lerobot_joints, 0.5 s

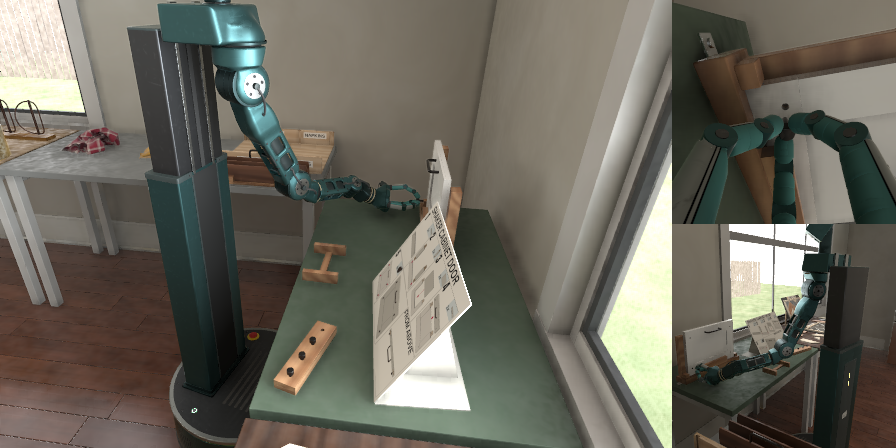R joints -64 20 59 -45 -29 101, 470 457 67, 97 22 0, 14 -63 77, 9, tips 0 -10 152, 12 7 152, -13 8 152. Torso joints 656. Base. Camera 688 -969 712, -30 83 -47, 94 35 2
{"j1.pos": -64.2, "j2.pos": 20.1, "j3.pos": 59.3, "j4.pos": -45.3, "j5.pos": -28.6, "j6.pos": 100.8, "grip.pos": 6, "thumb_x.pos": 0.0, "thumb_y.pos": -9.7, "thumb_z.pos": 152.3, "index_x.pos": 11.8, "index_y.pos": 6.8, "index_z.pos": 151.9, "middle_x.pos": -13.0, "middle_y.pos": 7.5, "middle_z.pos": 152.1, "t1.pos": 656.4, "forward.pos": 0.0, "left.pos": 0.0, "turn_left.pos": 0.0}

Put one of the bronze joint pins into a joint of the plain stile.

{"j1.pos": -63.8, "j2.pos": 22.6, "j3.pos": 55.6, "j4.pos": -46.4, "j5.pos": -27.4, "j6.pos": 102.1, "grip.pos": 0, "thumb_x.pos": 0.0, "thumb_y.pos": 1.3, "thumb_z.pos": 146.8, "index_x.pos": -1.6, "index_y.pos": -0.9, "index_z.pos": 144.5, "middle_x.pos": 0.5, "middle_y.pos": -0.2, "middle_z.pos": 144.5, "t1.pos": 656.4, "forward.pos": 0.1, "left.pos": 0.0, "turn_left.pos": 0.0}
